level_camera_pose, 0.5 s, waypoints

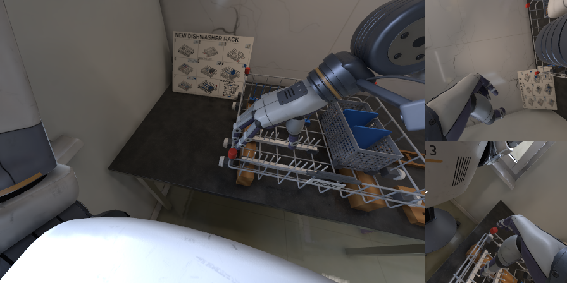R 115 256 194, 4 100 2, -100 4 7, 96, tips 15 -12 123, 20 104 125, 4 106 125, -13 107 121, -28 103 103. L 134 -49 310, -54 52 67, -76 6 -65, 20, tips 15 -22 124, 15 -71 126, 7 -44 74, -10 -40 66, -21 -39 60. Base. Camera 513, 0 79 62, 100 0 0
R529564298504600502400504507096t500500500i500500500m500500500r500500500l500500500 L534488327446552567424506435020t500500500i500500500m500500500r500500500l500500500 B500500500

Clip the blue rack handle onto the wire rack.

R529564298503600502400503507096i500502499l500501500 L534488327446551567424506435019m500501500l501500499 B506400346
